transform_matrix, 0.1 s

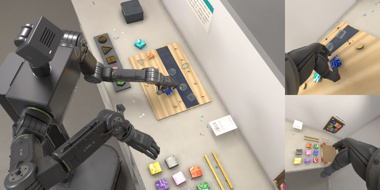R 473 -166 449, 0 0 -100, 100 0 0, 81, tips 13 -10 103, 18 89 104, 3 90 105, -11 90 102, -24 88 86. L 482 349 27, 0 0 -100, -80 -60 0, 28, tips 13 -11 91, 13 -68 91, 6 -37 62, -8 -34 56, -18 -33 50. Base. Camera 598 -602 1531, -14 51 -85, 97 24 -2
right matrix: 0.001 1.000 -0.002 0.473 1.000 -0.001 0.000 -0.166 0.000 -0.002 -1.000 0.449; gripper: 0.081; thumb: 0.013 -0.010 0.103; index: 0.018 0.089 0.104; middle: 0.003 0.090 0.105; ring: -0.011 0.090 0.102; little: -0.024 0.088 0.086
left matrix: 0.600 -0.800 0.001 0.482 -0.800 -0.600 -0.002 0.349 0.002 0.001 -1.000 0.027; gripper: 0.028; thumb: 0.013 -0.011 0.091; index: 0.013 -0.068 0.091; middle: 0.006 -0.037 0.062; ring: -0.008 -0.034 0.056; little: -0.018 -0.033 0.050
base: 0.000 0.000 0.000

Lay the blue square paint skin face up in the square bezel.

right matrix: 0.001 1.000 -0.003 0.473 1.000 -0.001 0.000 -0.166 0.000 -0.003 -1.000 0.449
left matrix: 0.607 -0.795 0.007 0.483 -0.795 -0.607 0.003 0.349 0.002 -0.007 -1.000 0.019; thumb: 0.013 -0.012 0.090; little: -0.017 -0.033 0.050
